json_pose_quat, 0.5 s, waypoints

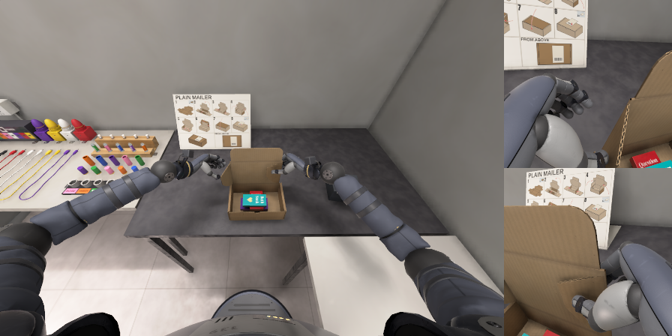R 580 -91 158, 2 75 -66, 98 12 16, 0, tips 20 38 122, 19 54 126, 5 52 125, -13 48 122, -27 49 110. L 578 122 156, 2 -74 -67, -100 -1 -1, 57, tips 14 -12 124, 21 -84 126, 4 -84 126, -13 -85 122, -27 -87 109. Base. Head 0 48. Camera 126 0 672, 67 0 -74, 0 -100 0
{"right": {"position": [0.580, -0.091, 0.158], "rotation": [0.256, -0.578, -0.704, -0.325], "gripper": 0.000, "thumb": [0.020, 0.038, 0.122], "index": [0.019, 0.054, 0.126], "middle": [0.005, 0.052, 0.125], "ring": [-0.013, 0.048, 0.122], "little": [-0.027, 0.049, 0.110]}, "left": {"position": [0.578, 0.122, 0.156], "rotation": [0.283, 0.650, -0.642, 0.291], "gripper": 0.057, "thumb": [0.014, -0.012, 0.124], "index": [0.021, -0.084, 0.126], "middle": [0.004, -0.084, 0.126], "ring": [-0.013, -0.085, 0.122], "little": [-0.027, -0.087, 0.109]}, "base": [0.000, 0.000, 0.000], "head": [-0.001, 0.837]}

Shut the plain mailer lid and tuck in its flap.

{"right": {"position": [0.575, -0.090, 0.149], "rotation": [0.249, -0.570, -0.712, -0.325], "thumb": [0.019, 0.066, 0.109], "index": [0.020, 0.034, 0.116], "middle": [0.005, 0.043, 0.120], "ring": [-0.012, 0.043, 0.120], "little": [-0.027, 0.050, 0.109]}, "left": {"position": [0.563, 0.089, 0.153], "rotation": [0.273, 0.647, -0.646, 0.300], "gripper": 0.062, "thumb": [0.015, -0.008, 0.125], "little": [-0.028, -0.087, 0.109]}}
